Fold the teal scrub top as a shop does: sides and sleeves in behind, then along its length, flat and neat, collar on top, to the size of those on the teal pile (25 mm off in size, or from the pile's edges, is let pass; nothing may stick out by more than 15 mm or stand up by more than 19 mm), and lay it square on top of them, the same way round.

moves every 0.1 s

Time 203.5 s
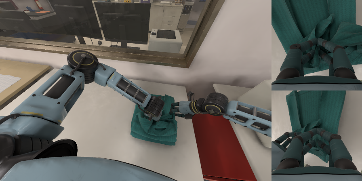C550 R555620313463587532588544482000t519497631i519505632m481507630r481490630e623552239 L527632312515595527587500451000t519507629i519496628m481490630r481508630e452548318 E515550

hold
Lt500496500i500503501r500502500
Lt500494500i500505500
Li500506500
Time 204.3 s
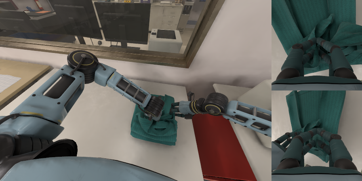C550 R555620313463587532588544482000t519497631i519505632m481507630r481490630e623552239 L527632312515595527587500451000t519504631i519495632m481491630r481507630e452548318 E515550

Lt500467474i500546455m500543463r500457462
hold
Lt500468476
hold
L497497500500499500500
L495493501499498500500
L491488502499496499500
L488485503498495498500
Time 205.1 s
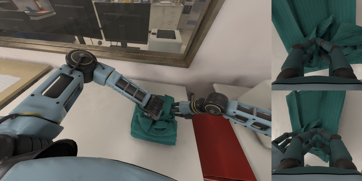C550 R555620313463587532588544482000t519497631i519505632m481507630r481490630e623552239 L526630312515595526588499453000t519503631i519495632m481491630r481507630e451547318 E515550

L485483504497494497500
L482483505497494497500
L479483505496493497500
L477484506496492496500
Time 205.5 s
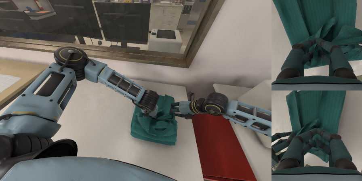C550 R555620313463587532588544482000t519497631i519505632m481507630r481490630e623552239 L521625313516596524591495459000t519503631i519495632m481491630r481507630e443545319 E515550

L474485506496491496500
L472487506496490495500
L471491506496491495500
L472494506496491495500
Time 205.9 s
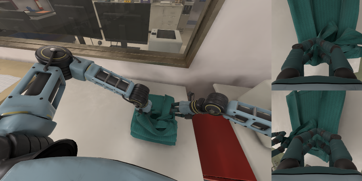C550 R555620313463587532588544482000t519497631i519505632m481507630r481490630e623552239 L512621316519596522594488469000t519503631i519495632m481491630r481507630e431543317 E515550

L473498505495492496500
L474499504495493496500
L476500502495494497500
L479500502496495497500
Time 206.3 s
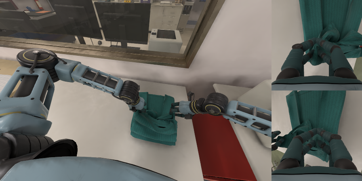C550 R555620313463587532588544482000t519497631i519505632m481507630r481490630e623552239 L505620317522596519596482476000t519503631i519495632m481491630r481507630e419544314 E515550

L484500500
L490500500498498498500
L495500499499499499500
hold
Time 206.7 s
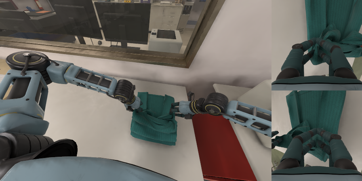C550 R555620313463587532588544482000t519497631i519505632m481507630r481490630e623552239 L500620318524596517596479481000t519503631i519495632m481491630r481507630e414545312 E515550

hold
hold
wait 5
R496500505501498500500
R491500512501497499500
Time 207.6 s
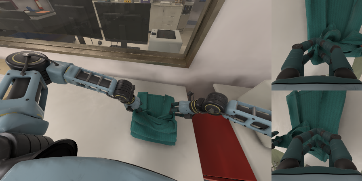C550 R554620314463587532588544483000t519497631i519505632m481507630r481490630e623552239 L500620317524596516596479481000t519503631i519495632m481491630r481507630e414545312 E515550

R487500519502496499500
R483501523502495498500
R481502524503494498500
R478503524503493497500e484499533
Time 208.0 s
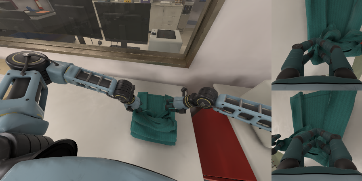C550 R549621321463587532590542489000t519497631i519505632m481507630r481490630e620553248 L500620317524596516596479481000t519503631i519495632m481491630r481507630e414545312 E515550

R476504523504492497500
R473505523504491497500
R471509522505490497500
R469512521505490498500
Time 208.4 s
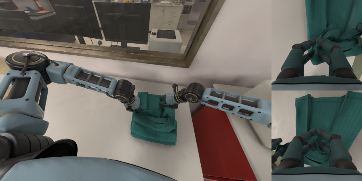C550 R541623329463587531592539500000t519497631i519505632m481507630r481490630e614553258 L500620317524596516596479481000t519503631i519495632m481491630r481507630e414545312 E515550

R468516518505489498500
R468518516505489498500
R469519512505489497500 L500499499
R470518509505490497500
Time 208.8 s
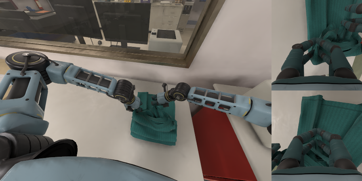C550 R530629334461587531592536513000t519497631i519505632m481507630r481490630e606557267 L500620317524596516596479481000t519503631i519495632m481491630r481507630e414545312 E515550

R472517506504490497500
R474516504503491497500
R477514503503492497500
R480513502503494497500
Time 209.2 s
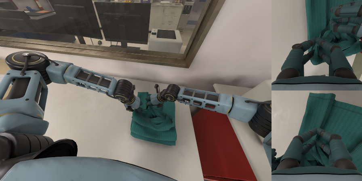C550 R522634336461587530592532524000t519497631i519505632m481507630r481490630e600560273 L500620317524596516596479481000t519503631i519495632m481491630r481507630e414545312 E515550

R487508501502496498500
R493504500
R498501499
hold
hold
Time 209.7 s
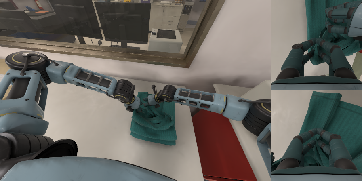C550 R520636336462588530591531526000t519497631i519505632m481507630r481490630e597561274 L500620317524596516596479481000t519503631i519495632m481491630r481507630e414545312 E515550

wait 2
R500502499500500498500
R500504499499500496500t500531476i500454455m500458463r500543463e494496505
R499505499499500495500t500523484i500463469m500466475r500535475 Le501498500
R499504499t500506494i500485489m500486492r500517492
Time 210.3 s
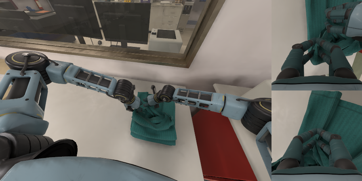C550 R520637336464589529592528526000t519496631i519505632m481507630r481490630e595560276 L500620317524596516596479481000t519503631i519495632m481491630r481507630e414544312 E515550

R499502500t500487500i500511498m500510501r500493500
R500498500500500499500t500493500i500507499m500505501r500497500
R501493502500501499500t500487501i500515500m500514501r500488500
R502487504499503498500t500493501i500509501m500508501r500493501
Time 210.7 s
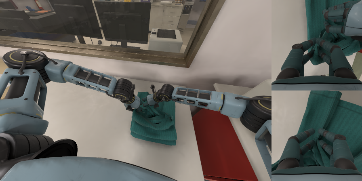C550 R520636336466590529593527526009t519487631i519512631m481514631r481486630e594559276 L500619317524596516596479481000t519503631i519495632m481491630r481507630e414543312 E515550

R502483508498505497500t500492500i500509500m500508500r500493500
R502482511497507497500t500496500
R503484515496508496500i500503500m500502500r500498500
R504486519496510495500
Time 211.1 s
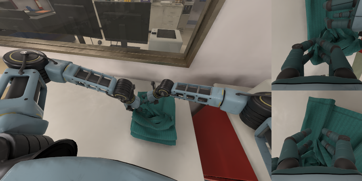C550 R521631340471591528595524519025t519479631i519521631m481521631r481480631e592556278 L500619317524596516596479481000t519503631i519495632m481491630r481507630e414543312 E515550

R505489524495511493500
R506491527494512492500
R506494528494513492500
R505496527494514492500
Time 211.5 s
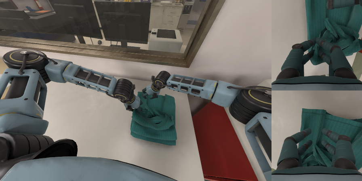C550 R523628348482595525598517505025t519479631i519521631m481521631r481479631e584555282 L500619317524596516596479481000t519503631i519495632m481491630r481507630e415543312 E515550

R505499524494515492500
R505502521494515492500
R504504518495514492500
R504505514496512493500
